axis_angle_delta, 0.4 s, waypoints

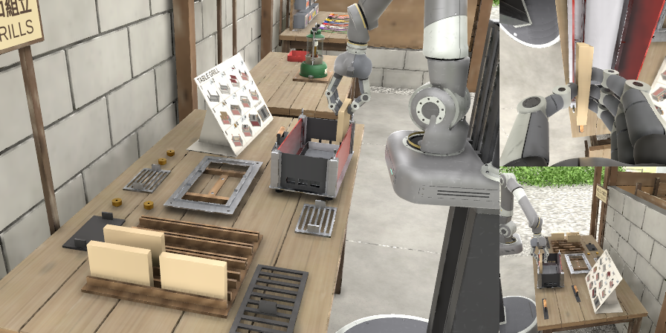R 262 -336 213, 10 -2 -99, 97 -20 10, 13, tips 0 -19 174, 30 17 178, 0 17 178, -30 17 177. Base. Camera 366 1271 724, 11 -90 -41, -99 -12 1

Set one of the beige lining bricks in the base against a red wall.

position: -0.1 -0.1 -4.6; rotation: 0.23 0.97 -0.01 6.5; gripper: 0.0; thumb: 0.0 2.5 -1.2; index: 0.0 -1.5 -0.6; middle: 0.0 -1.5 -0.6; ring: 0.0 -1.4 -0.6
base: 0.0 0.0 0.0
